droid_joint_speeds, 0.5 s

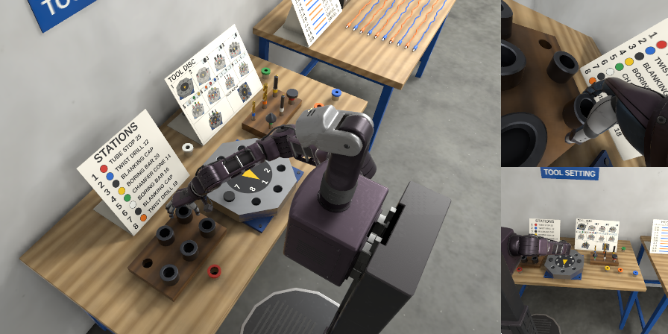R joints 51 28 -78 92 35 -52 36, 507 -3 844, 0 0 -100, 82 57 0, 73, tips 13 -3 104, 20 82 105, 5 82 106, -9 34 55, -18 32 50. Torso joints 734. Base. Camera -47 472 1997, 33 -52 -79, -84 -54 1

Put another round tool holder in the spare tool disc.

[0.00, 0.00, 0.00, 0.00, 0.00, 0.00, 0.00, 0.58, 0.001, 0.039, -0.001, -0.001, -0.029, 0.000, 0.000, -0.032, -0.002, 0.000, 0.000, 0.000, 0.000, 0.000, 0.000, 0.000, 0.000, 0.000, 0.000]
